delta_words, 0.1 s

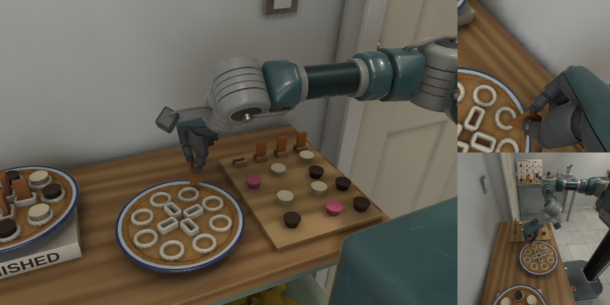R -59 412 572, -3 100 6, -55 -6 83, 0, tips 15 39 124, 16 57 125, 6 44 65, -9 41 57, -21 41 52. Base. Camera 528, 0 56 83, 100 0 0

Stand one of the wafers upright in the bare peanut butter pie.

R left 25 down 5 near 44 tipnear 1 ccw 3t501510497i502490496m500501498r499501499l500500500 B500500500
